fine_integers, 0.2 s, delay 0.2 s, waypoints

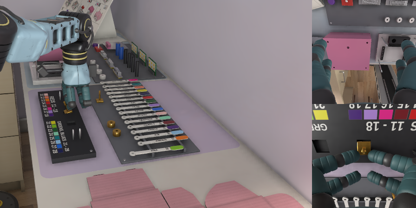R 391 -224 795, 0 0 -100, 1 100 0, 10, tips 19 -13 110, 19 13 109, -19 13 109, -19 -13 109. L 498 246 1023, 0 0 -100, 0 -100 0, 112, tips 19 66 131, 19 -66 131, -19 -66 131, -19 66 131. Base. Camera 243 -1046 1216, 38 82 -43, 92 -38 8
39100,-22359,79533,-178,-31413,68,999,1857,-1298,10950,1857,1320,10944,-1857,1256,10886,-1857,-1257,10886,49815,24648,102309,31412,8,-40,11170,1855,6611,13104,1857,-6608,13104,-1857,-6608,13104,-1857,6614,13101,0,0,0

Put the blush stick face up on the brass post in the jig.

47351,-26567,82096,-325,-31426,136,961,1857,-1305,10945,1857,1331,10936,-1857,1267,10878,-1857,-1268,10877,49820,24734,102287,31412,7,-23,11170,1855,6611,13104,1857,-6608,13104,-1857,-6608,13104,-1857,6614,13101,5,-47,-3
